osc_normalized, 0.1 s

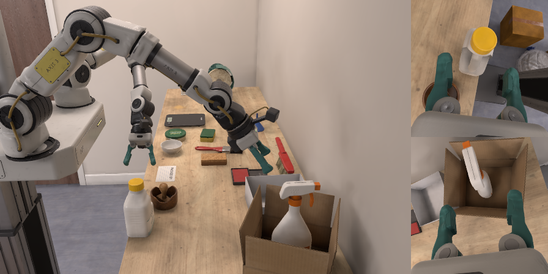R 645 -239 345, 59 -5 -81, -10 -99 -2, 72. L 290 20 211, -1 -73 -68, -100 0 2, 71. Camera 496 -1027 768, 1 91 -41, 100 -2 -2

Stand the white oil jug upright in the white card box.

[0.000, 0.000, 0.000, 0.000, 0.000, 0.000, -1.00, -0.007, -0.017, 0.010, -0.018, -0.001, -0.026, -0.96]
